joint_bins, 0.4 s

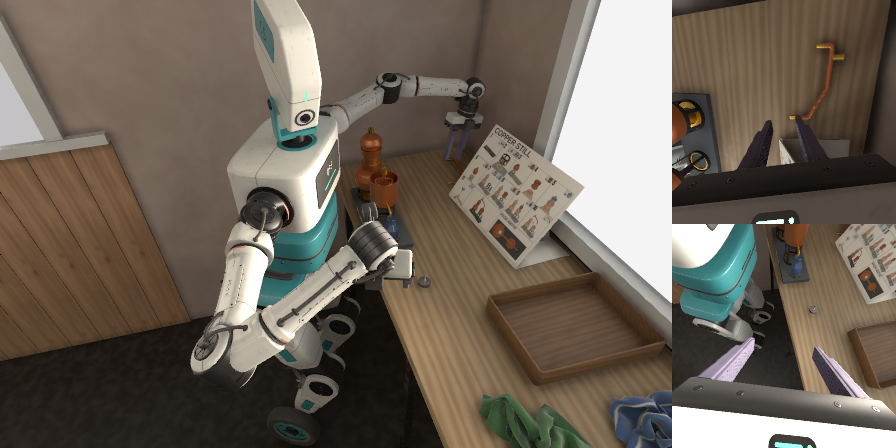R joints 63 79 -34 119 127 -99 -49, 317 -257 268, -7 52 -85, 99 12 0, 108. L joints 106 60 -119 48 -72 95 -70, 456 573 119, -18 -8 -98, 81 55 -19, 42. Torso joints 337. Base. Camera 424 -856 914, -24 74 -62, 97 25 -6

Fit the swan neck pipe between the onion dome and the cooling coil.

127 129 128 129 128 130 127 216 121 132 118 157 71 69 68 83 130 128 128 128
